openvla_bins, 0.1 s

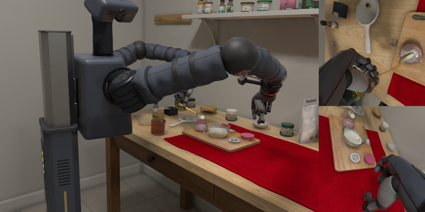R 366 59 1170, -2 97 23, 5 -23 97, 34, tips 16 13 110, 15 81 110, 6 44 74, -10 40 66, -22 39 60. L 114 1 1455, -25 92 -31, 13 -28 -95, 0, tips 16 -38 124, 23 -49 123, 5 -50 122, -10 -40 66, -21 -39 60. Base. Camera 1230, 2 -97 -23

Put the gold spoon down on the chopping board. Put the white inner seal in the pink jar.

128 128 128 128 128 128 89 128 128 128 128 128 128 128 128 128 128 128 128 128 128 128 131 126 126 149 141 137 1 128 128 128 128 128 128 128 128 128 128 128 128 128 128 128 128 128 128
